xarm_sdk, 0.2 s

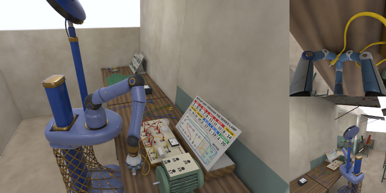R 338 -225 4, 0 0 -100, 89 -45 0, 6, tips 0 -13 131, 7 7 130, -6 8 130. Base. Camera 422 -904 909, -3 88 -48, 100 3 1
arm.set_servo_cartesian([337.8, -224.7, 4.3, -179.9, 0.0, 63.1])
arm.set_gripper_position(38)
arm.move_thumb(0.0, -13.1, 131.1)
arm.move_index(7.4, 7.4, 129.6)
arm.move_middle(-5.8, 8.0, 130.0)
base.move(0.0, 0.0, 0.0)

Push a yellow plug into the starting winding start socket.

arm.set_servo_cartesian([337.9, -224.7, 30.3, -179.8, 0.0, 63.0])
arm.set_gripper_position(0)
arm.move_thumb(0.0, -2.2, 124.6)
arm.move_index(-1.1, -1.1, 122.1)
arm.move_middle(1.6, -1.0, 122.0)
base.move(0.1, -0.2, 0.0)
